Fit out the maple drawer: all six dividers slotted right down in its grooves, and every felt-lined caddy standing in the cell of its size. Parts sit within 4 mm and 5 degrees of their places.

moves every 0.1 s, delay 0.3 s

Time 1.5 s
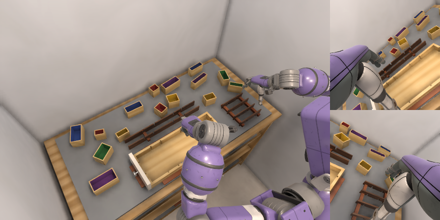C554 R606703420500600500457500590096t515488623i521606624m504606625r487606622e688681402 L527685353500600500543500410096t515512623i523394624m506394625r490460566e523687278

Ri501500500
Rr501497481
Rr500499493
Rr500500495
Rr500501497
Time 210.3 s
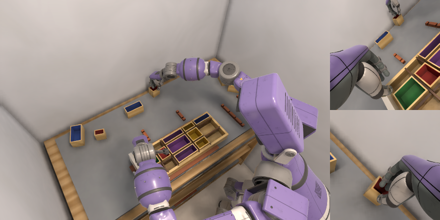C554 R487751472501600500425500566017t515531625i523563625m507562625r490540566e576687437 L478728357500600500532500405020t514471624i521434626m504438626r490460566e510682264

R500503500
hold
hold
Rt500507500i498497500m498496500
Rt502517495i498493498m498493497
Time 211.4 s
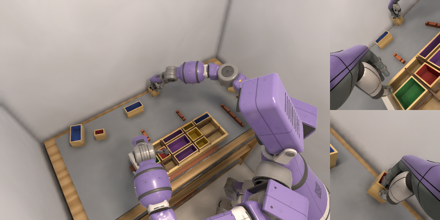C554 R487756472500600500425500566000t517543622i522558624m505556623r490540566e576689437 L478728357500600500532500405020t514471624i521434626m504438626r490460566e510682264

hold
R500492500i499492497
R500482499e502488501
R500469496e504478501
R502462489
R506462471
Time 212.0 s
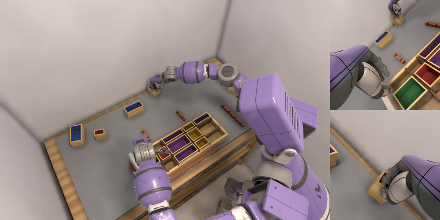C554 R487753472499600500425499566000t517544621i522559624m504556622r490540566e577687438 L477728357500600500532500405020t514471624i521434626m504438626r490460566e510681264

R510468452501501501500
R513479439502501501500
R514490434502501502500
R514498433501501501500e502481495
R513500433501501501500e495482490
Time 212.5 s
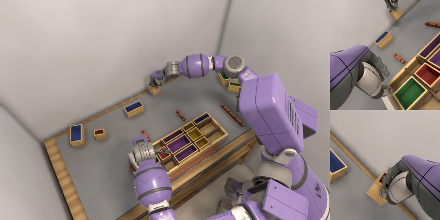C554 R489737458498600501425498566000t517544621i522559624m504556622r490540566e584672440 L478728357500600500532500405020t514471624i521434626m504438626r490460566e510682264

R513499431501501501500e490483486
R513500434501501501500e486488484
R513500433501501501500e482489480
R513499433501501502500e479489476
R514499433501501501500e476490471
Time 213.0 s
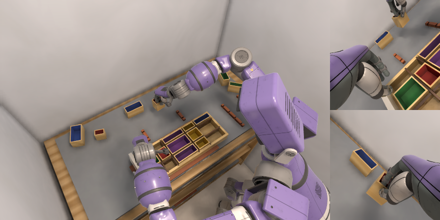C554 R496735424495600504426494567000t517544621i522559624m504556622r490540566e581663435 L478728357500600500532500405020t514471624i521434626m504438626r490460566e510681264

R514499434501501501500e474491466
R514500432501501501500e472497464
R513499434501501502500e471508465
R514500433501501501500e471508459
R513500433501501501500e473504452
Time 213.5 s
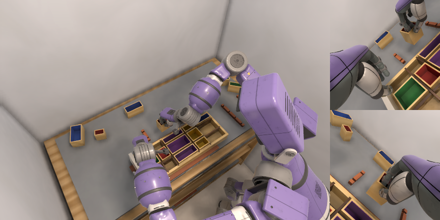C554 R503734390492599507428490569000t517544621i522559624m504556622r490540566e569659420 L478728357500600500532500405020t514471624i521434626m504438626r490460566e510681264

R512502439502501501500e476509455
R510506448501501501500e478524466
R507509464e482532478
R504509479500500501500e488529489
R502506491
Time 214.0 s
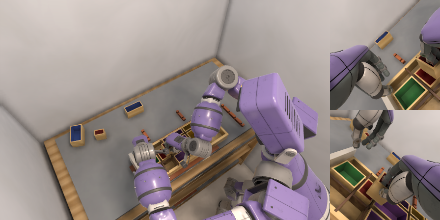C554 R509735357490599510430486570000t517544621i522559624m504556622r490540566e555665399 L478728357500600500532500405020t514471624i521434626m504438626r490460566e510681264

R501503497500500500500
R500500500
hold
hold
R500502500500500501500
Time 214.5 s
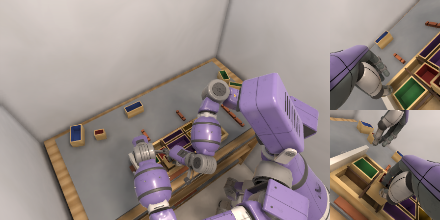C554 R510738349489599510430485570000t517544621i522559624m504556622r490540566e552673395 L478728357500600500532500405020t514471624i521434626m504438626r490460566e510681264

R501505500501500502500
R501506499501500503500e498508500
R501506499
R501506499500500502500
R501506500501501503500
R501506500e497508498
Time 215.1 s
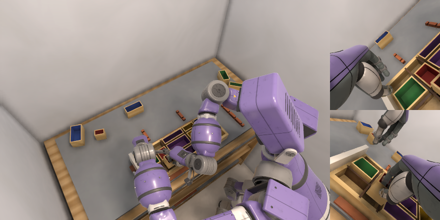C554 R511740348487598511431483570000t517544621i522559624m504556622r490540566e551675395 L478728357500600500532500405020t514471624i521434626m504438626r490460566e510681264

R502507499501500502500e498511498
R502506499501500502500
R501506500501500502500
R500506500e499509502
R501506500e499512503
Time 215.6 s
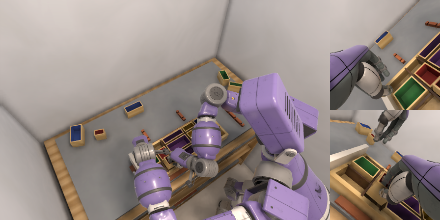C554 R511743348483598512432479570000t517544621i522559624m504556622r490540566e550679394 L478728357500600500532500405020t514471624i521434626m504438626r490460566e510681264

R502504500e499514503
R502503499e499513501
R501504500499500499500e500511504
R498505500499500497500e500511503
R497505501499500496500e500511503
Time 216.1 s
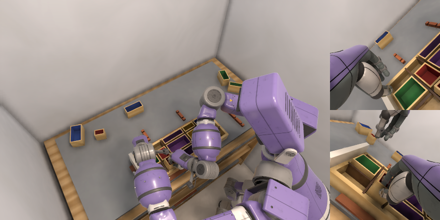C554 R512746348482597513432478570000t517544621i522559624m504556622r490540566e550684395 L478728357500600500532500405020t514471624i521434626m504438626r490460566e510682264

R496505501499500495500e500510502
R497505501e501509504
R499506500e500508501
R500506500e500508501
R500507500500500499500e500509501
